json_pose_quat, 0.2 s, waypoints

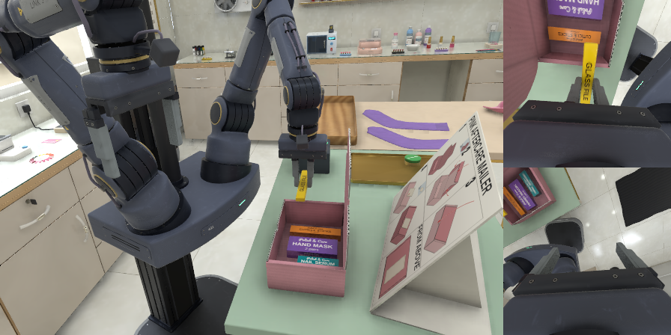R 310 -320 347, 0 0 -100, 0 -100 0, 110. L 365 77 112, 0 0 -100, -93 -35 0, 21. Base. Camera 715 -615 545, -53 72 -45, 83 56 -7
{"right": {"position": [0.310, -0.320, 0.347], "rotation": [0.000, -1.000, 0.000, 0.001], "gripper": 0.110}, "left": {"position": [0.365, 0.077, 0.112], "rotation": [0.001, -0.823, 0.568, 0.002], "gripper": 0.021}, "base": [0.000, 0.000, 0.000]}

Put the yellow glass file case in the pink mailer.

{"right": {"rotation": [0.000, -1.000, 0.000, 0.000]}, "left": {"position": [0.397, -0.028, 0.107], "rotation": [-0.003, -0.821, 0.572, -0.001], "gripper": 0.013}}
